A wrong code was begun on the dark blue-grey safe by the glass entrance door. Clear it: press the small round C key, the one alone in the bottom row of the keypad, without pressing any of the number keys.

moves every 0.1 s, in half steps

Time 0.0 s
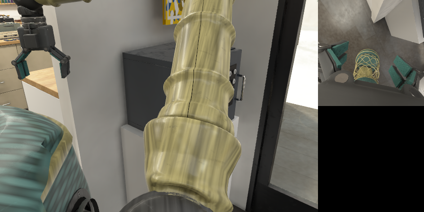C523 R412550434501600500600499503112e527485399

hold
R514502497
R538508493
R569512488
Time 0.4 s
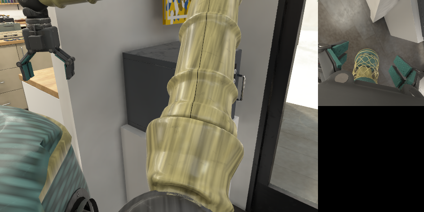C523 R418551433501600500600499504112e530486398

R595516485
R605520484
R606520485
R605520487
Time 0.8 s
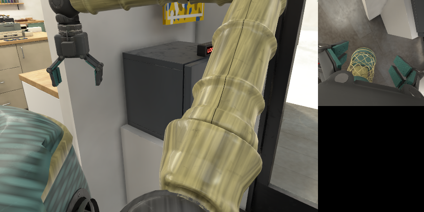C523 R441556430500600500600500504112e551490392

R605520487
R606522488
R608522489
R606522491
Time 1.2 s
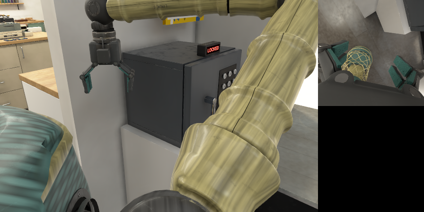C523 R464560428500600500600500504112e572497383

R606522494
R605522495500502500500
R606522496503504503500
R606524496504508507500
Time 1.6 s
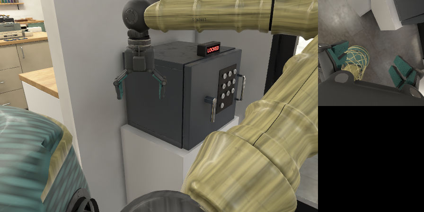C523 R487566427498600501600502502112e592508371

R606524499506510511500
R605524503510514516500
R605524506513518521500
R603526508514520523500
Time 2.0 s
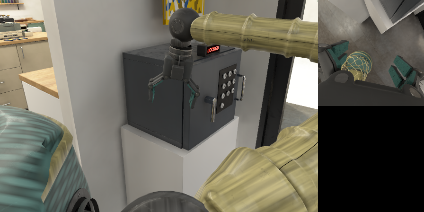C523 R511571428484598510598517491112e611525351

R603526511514522526500
R602526515514522526500
R602528518515522527500
R599528523515522527500
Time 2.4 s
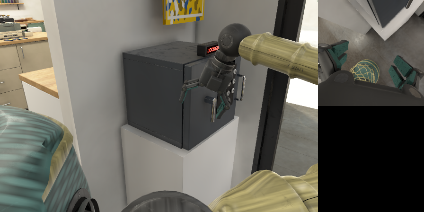C523 R533577432466591524589539478112e624546329

R599528529515522524500
R597528533515522524500
R596530537515522527500
R593530546515522527500
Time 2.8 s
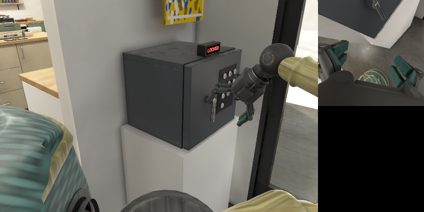C523 R554584440454579540575559470112e628562311

R589532553515522527500
R582534560517524526500
R576532566517524526500
R566530575515522527500
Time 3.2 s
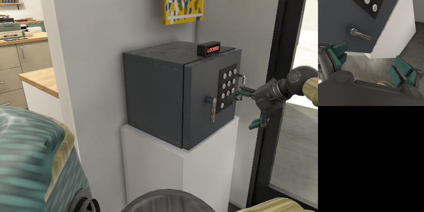C523 R572591454447564556555576466112e629568305

R559530585515522527500
R549530592517524526500
R538528595517524526500
R526524592514522523500
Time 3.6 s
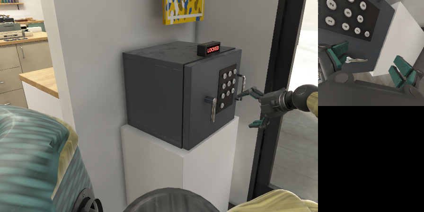C523 R583599474446546571533589468112e628564312

R515520584513518521500
R504514566510516516500
R498510549507512510500
R494502531506508506500
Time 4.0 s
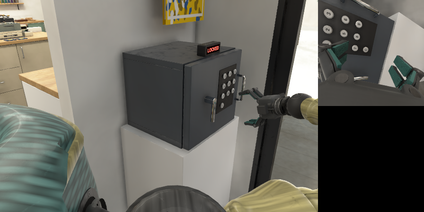C523 R586602487449535578519594471112e627558323

R489498514
R490496501
hold
hold
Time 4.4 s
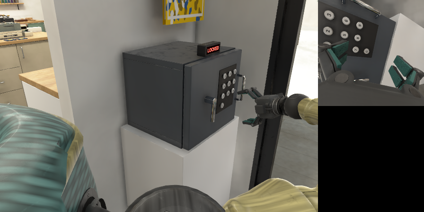C523 R585602488449534579519594471112e626558325

hold
R499500499
R497498497
hold
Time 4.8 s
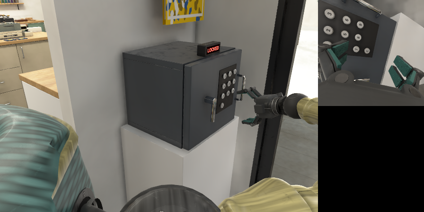C523 R584602488450534579519594471112e626558325

R500500497
hold
hold
R499506510500500500460e500508511
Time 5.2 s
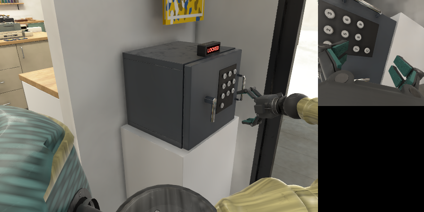C523 R584602488450534579519594471112e626558325

R494512523500500500460e497510523
R490520530499500501460e494508534
R484516532500500503460e493506538
R480514534500500500460e491506540
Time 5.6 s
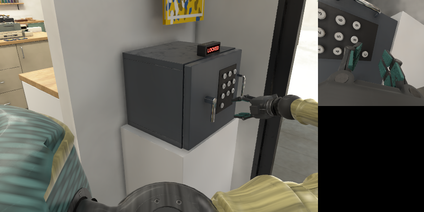C523 R582606494449534579518594471051e625560331

R480512534500500500460e491510537
R477508531500500500460e493512532
R479506527501500499481e494514525
R477500520e496510521
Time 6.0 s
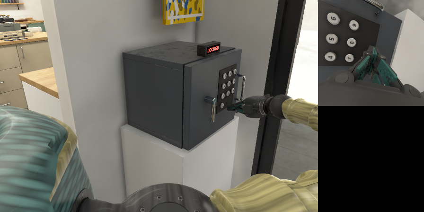C523 R578608501449534579518594471000e623562338

R482500515500500500500e497508517
R484498513e497506514
R484500510
R487498510
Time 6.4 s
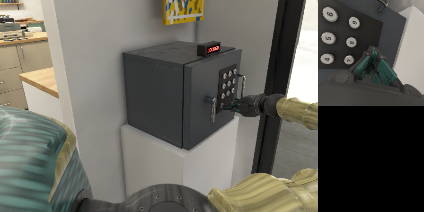C523 R575608504449534579518594471000e622563342

R489498508
R493500507
R494500506
R494500506
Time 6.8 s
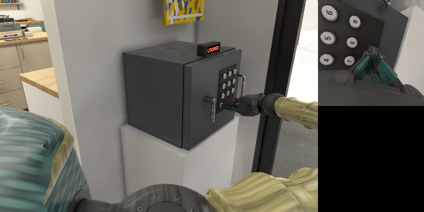C523 R574608504448534579518594471000e621563343

R497500503
R506500494
R516500485
R521500479
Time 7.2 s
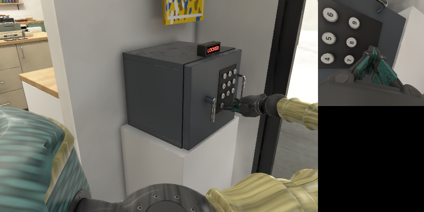C523 R576608503449534579518594471000e622564341

R523498478
R513498485
hold
hold
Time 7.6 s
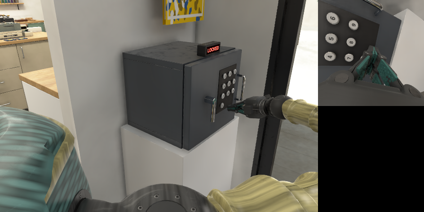C523 R579608500449534579518594471000e623564338

hold
hold
hold
hold
R496496501
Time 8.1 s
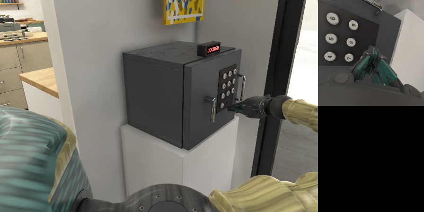C523 R579608500449534579518594471000e623564338

hold
hold
hold
R520500480500500500540
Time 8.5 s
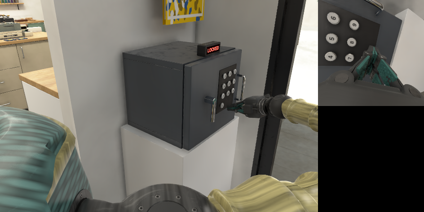C523 R578608500449534579518594471000e623564338

R540500461500500500540
R558498445500500500540
R563500441500500500540
R557500447500500500540
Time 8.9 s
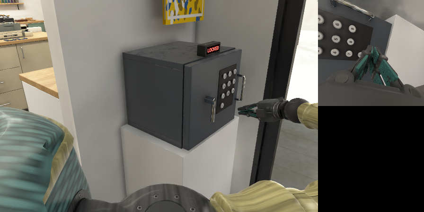C523 R590608490449534579518594471014e626565327

R546498455500500500540
R533496468500500500540
R520496477500500500540
R504494490500498500540
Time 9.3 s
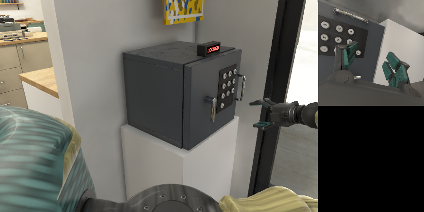C523 R599608483449534579517594471091e627565319

R494494497500498497521
R490496499500500497500
R490496499
hold
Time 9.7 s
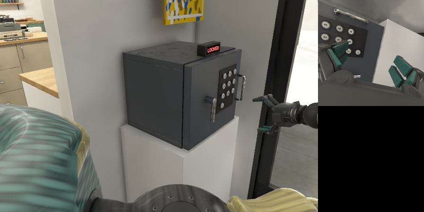C523 R599608482449534579518594471112e628565318

hold
hold
hold
hold
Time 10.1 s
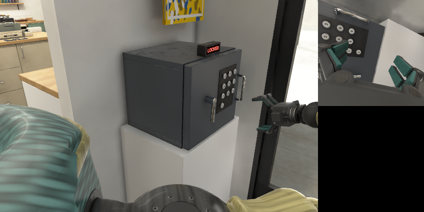C523 R599607482449534579518594471112e628565318

hold
hold
hold
hold
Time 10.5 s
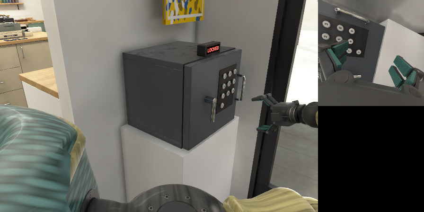C523 R598607482449534579518594471112e628565318

hold
hold
hold
hold
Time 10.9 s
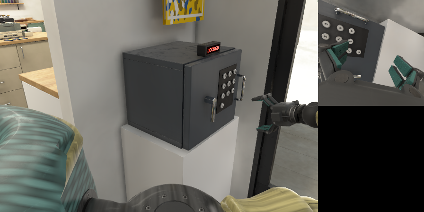C523 R598607482449534579518594471112e628565318

done
